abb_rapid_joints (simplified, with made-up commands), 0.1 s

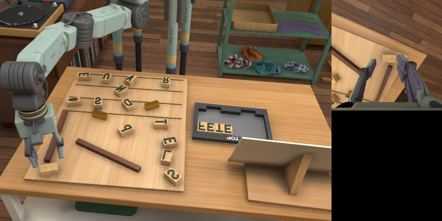R joints 10 103 -94 29 -79 100 -17, 922 59 89, -1 1 -100, 60 -80 -1, 54. Torso joints 618. Base. Camera 1369 521 728, -73 -23 -64, -33 94 3
MoveAbsJ [10.0,102.6,-94.3,29.0,-79.4,99.6,-17.4], v10, fine, tool0;
g_MoveTo 54.2;
Set_torso [618.1];
Set_base [0.0,0.0,0.0];

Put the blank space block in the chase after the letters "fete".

MoveAbsJ [10.0,102.1,-94.8,28.6,-80.1,98.3,-17.4], v80, fine, tool0;
Set_base [-0.2,0.0,0.0];
